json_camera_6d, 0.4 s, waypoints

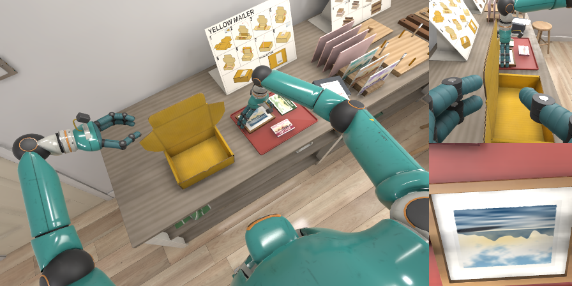R 185 -121 943, 8 47 88, -84 51 -19, 126, tips 0 -85 140, 12 85 140, -12 85 140. L -245 -44 631, 82 -25 51, 50 75 -43, 36, tips 0 27 146, 12 -26 147, -12 -26 147. Base. Camera 1609, -11 -47 -88
{"right": {"position": [0.185, -0.121, 0.943], "rotation": [0.537, 0.719, -0.441, -0.840, 0.508, -0.193], "gripper": 0.126, "thumb": [0.000, -0.085, 0.140], "index": [0.012, 0.085, 0.140], "middle": [-0.012, 0.085, 0.140]}, "left": {"position": [-0.245, -0.044, 0.631], "rotation": [0.279, -0.609, -0.742, 0.495, 0.753, -0.432], "gripper": 0.036, "thumb": [0.000, 0.027, 0.146], "index": [0.012, -0.026, 0.147], "middle": [-0.012, -0.026, 0.147]}, "base": [0.000, 0.000, 0.000]}

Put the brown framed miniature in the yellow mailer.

{"right": {"position": [0.188, -0.120, 0.948], "rotation": [0.537, 0.721, -0.438, -0.839, 0.512, -0.185], "gripper": 0.126, "thumb": [0.000, -0.081, 0.142], "index": [0.012, 0.080, 0.143], "middle": [-0.012, 0.079, 0.144]}, "left": {"position": [-0.245, -0.044, 0.632], "rotation": [0.277, -0.610, -0.743, 0.495, 0.753, -0.433], "gripper": 0.036, "thumb": [0.000, 0.027, 0.146], "index": [0.012, -0.026, 0.147], "middle": [-0.012, -0.026, 0.147]}, "base": [0.000, 0.000, 0.000]}
